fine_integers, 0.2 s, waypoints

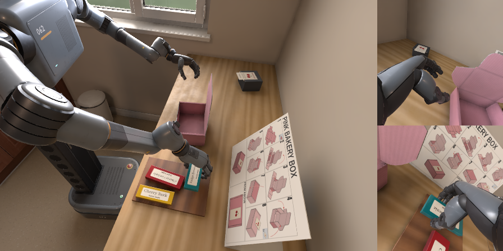R 625 -248 917, 0 0 -100, 98 -18 0, 50, tips 17 10 124, 26 77 125, 6 78 124, -15 78 121. L 580 230 1021, 36 -74 -57, -89 -45 1, 55, tips 16 -11 124, 27 -83 125, 6 -83 125, -16 -83 121. Base. Camera 587 -649 1605, 0 67 -74, 100 4 3
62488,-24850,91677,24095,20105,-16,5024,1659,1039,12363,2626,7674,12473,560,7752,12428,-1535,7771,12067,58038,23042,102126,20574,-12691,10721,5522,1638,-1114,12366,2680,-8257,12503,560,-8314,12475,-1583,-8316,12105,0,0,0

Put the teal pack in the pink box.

61129,-22695,95748,23835,20437,-62,3551,1760,2611,12244,2530,6816,12364,560,7318,12336,-1538,7524,12020,57940,23089,102168,20571,-12694,10736,5512,1645,-1088,12367,2697,-8240,12503,560,-8345,12454,-1612,-8330,12108,0,1,2
